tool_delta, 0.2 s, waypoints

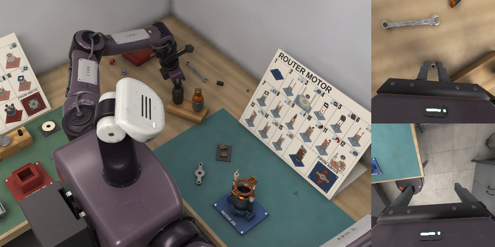R 407 930 354, 0 100 0, 59 0 -81, 110. L -27 1247 1281, 24 97 11, 40 0 -92, 23. Base. Camera 1269, 0 75 66, 100 0 0

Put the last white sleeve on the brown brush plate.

R500500500 L500500500500500500477 B500500500
